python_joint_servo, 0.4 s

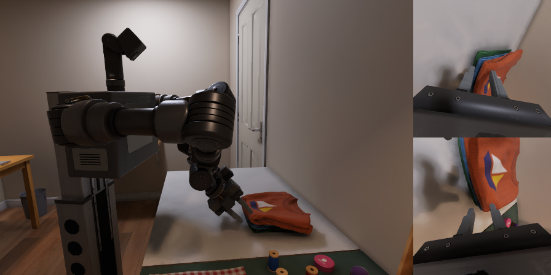R joints 95 16 -122 124 -53 -56 -96, 516 -81 74, 65 24 -72, 71 15 69, 34. L joints 102 -16 -133 121 -80 -40 154, 485 57 74, 69 4 -73, 71 16 68, 34. Torso joints 717. Base. Camera 506 -796 468, -15 97 -18, 99 15 -2
right.servo_j([1.651, 0.272, -2.135, 2.158, -0.921, -0.979, -1.676])
right.gripper.move(0.034)
left.servo_j([1.785, -0.286, -2.314, 2.109, -1.396, -0.700, 2.696])
left.gripper.move(0.034)
torso.move(0.717)
base.move(0.000, 0.000, 0.000)

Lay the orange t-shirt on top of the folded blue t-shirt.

right.servo_j([1.729, 0.287, -2.109, 2.203, -0.991, -0.798, -1.596])
left.servo_j([1.837, -0.190, -2.217, 2.181, -1.328, -0.609, 2.593])
